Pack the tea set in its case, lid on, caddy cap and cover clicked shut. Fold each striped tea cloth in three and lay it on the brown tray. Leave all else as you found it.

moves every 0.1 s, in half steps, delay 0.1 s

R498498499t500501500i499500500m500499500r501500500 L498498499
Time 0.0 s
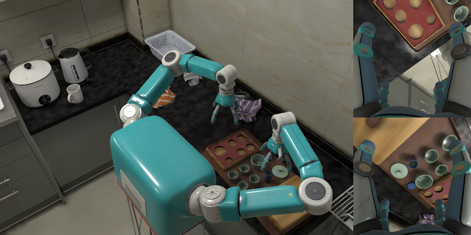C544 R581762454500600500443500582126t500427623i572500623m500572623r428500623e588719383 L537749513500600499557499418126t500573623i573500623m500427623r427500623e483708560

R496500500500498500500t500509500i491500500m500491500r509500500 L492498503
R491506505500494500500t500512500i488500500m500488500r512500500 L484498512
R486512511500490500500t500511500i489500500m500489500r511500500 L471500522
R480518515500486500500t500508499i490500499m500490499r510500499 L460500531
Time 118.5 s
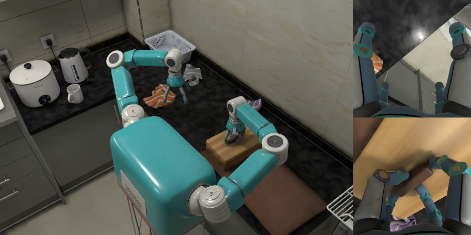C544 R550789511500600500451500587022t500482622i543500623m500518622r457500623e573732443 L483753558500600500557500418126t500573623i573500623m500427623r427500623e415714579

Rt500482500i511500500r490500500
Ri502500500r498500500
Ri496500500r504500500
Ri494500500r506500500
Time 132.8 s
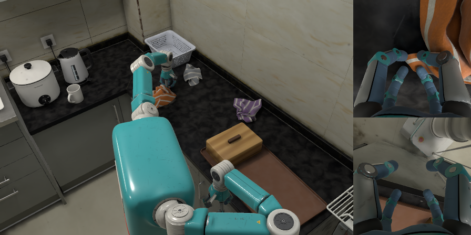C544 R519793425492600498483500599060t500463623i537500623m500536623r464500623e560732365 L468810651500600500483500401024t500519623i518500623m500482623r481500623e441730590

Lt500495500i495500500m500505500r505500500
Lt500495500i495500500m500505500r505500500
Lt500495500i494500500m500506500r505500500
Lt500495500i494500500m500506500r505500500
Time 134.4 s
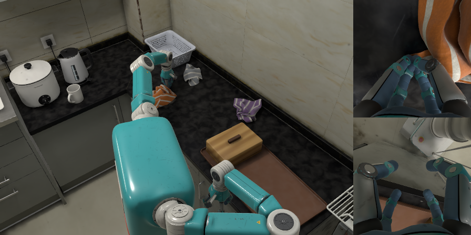C544 R519793425492600498483500599060t500463623i537500623m500536623r464500623e560732365 L468810651500600500483500401000t500507625i506500627m500501624r493500625e441729589

hold
L498498499m500543446
L498494499
L500488500
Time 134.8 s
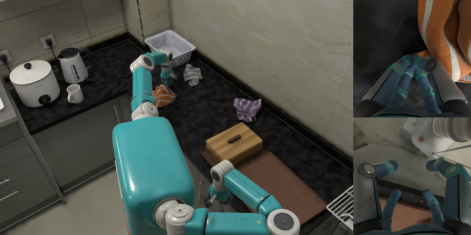C544 R519793425492600498483500599060t500463623i537500623m500536623r464500623e560732365 L468809651500600500483500401000t500507625i506500627m500501624r493500625e440729589

L500480500
L498476499
L498474499
L500476500
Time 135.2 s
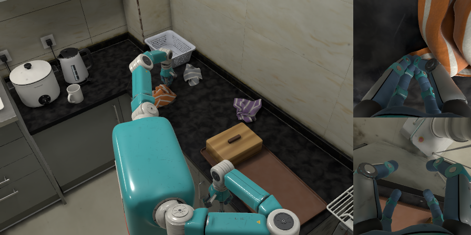C544 R519792425492600498483500599060t500463623i537500623m500536623r464500623e560732365 L468806651500600500483500401000t500507625i506500627m500501624r493500625e440728589

L500480500
L498484499
L498486499
hold
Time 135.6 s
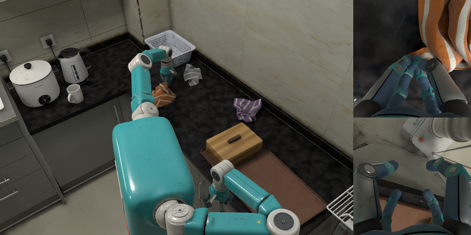C544 R519792425492600498483500599060t500463623i537500623m500536623r464500623e560732365 L468802651500600500483500401000t500507625i506500627m500501624r493500625e438726589

hold
hold
L500490496
L500480491
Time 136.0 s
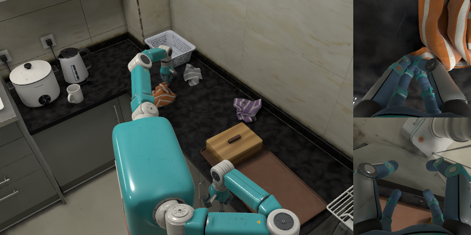C544 R519792425492600498483500599060t500463623i537500623m500536623r464500623e560732365 L468802651500600500483500401000t500507625i506500627m500501624r493500625e438726589

L499468487
L499458482
L501448478
L500440474
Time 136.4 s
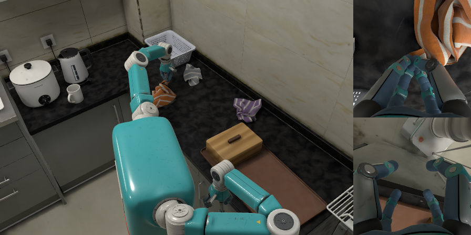C544 R519792425492600498483500599060t500463623i537500623m500536623r464500623e560732365 L468794648500600500483500401000t500507625i506500627m500501624r493500625e434722587

L500432470
L499426467
R500496500 L502424466e462488483
R502494501501498498500 L504426465501500498500e463490484
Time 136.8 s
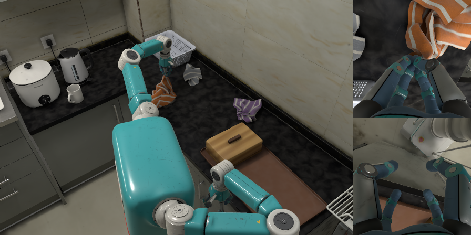C544 R519792425492600498483500599060t500463623i537500623m500536623r464500623e560732365 L468779641500600500483500401000t500507625i506500627m500501624r493500625e427716584

R504494502501494498500 L507426464502502496500
R506492501503492497500t500504500i496500500m500495500r505500500 L506426461502502496500
R508490501503490497500t500505499i493500499m500493499r507500499 L511430461502500495500
R510488502504488495500t500516495i478500493m500477492r522500492 L513430460503500493500
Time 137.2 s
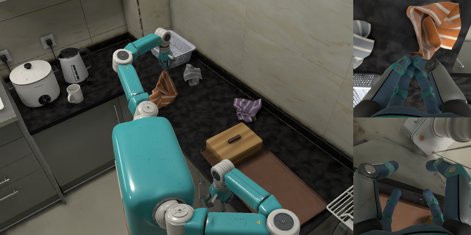C544 R520791426493600499478499598056t500465623i535500623m500535623r465500623e560732365 L470764633503600502482502402000t500507625i506500627m500501624r493500625e419714580

R512486503504486495500t500504499i495500499m500494499r506500499 L516432459504502491500
R514484504505484493500t500513496i482500494m500482494r518500494 L519432456504502491500
R515482505505482493500t500494503i509500504m500510504r490500504 L522434455505502489500
R517480505506480492500i509500503m500510503r490500503 L524438456506502487500
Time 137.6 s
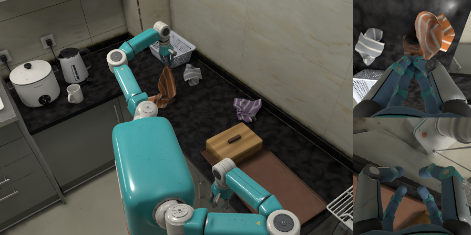C544 R523789427497600502467497594029t500477620i520500619m500519619r481500619e559730363 L474749624509599505481507402000t500507625i506500627m500501624r493500625e414712577

R519478506508478492500 L523438453506502485500e485504494
R521478507508478492500 L524436451506502485500
R521478507508478492500 L525436452507502488500
R520478504506478492500 L525438454507504488500
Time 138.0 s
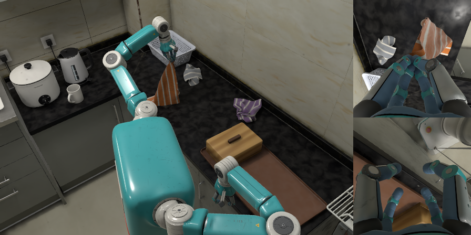C544 R528784428502600507452495588049t500469623i531500623m500531623r469500623e559728360 L479736614520598510481514403000t500507625i506500627m500501624r493500625e411712575

R520480504506476492500 L525438454506504485500
R519480506508476492500 L525438454506502485500
R519478506508478492500 L525438452506502487500
R522478505506478492500 L527438453506502485500
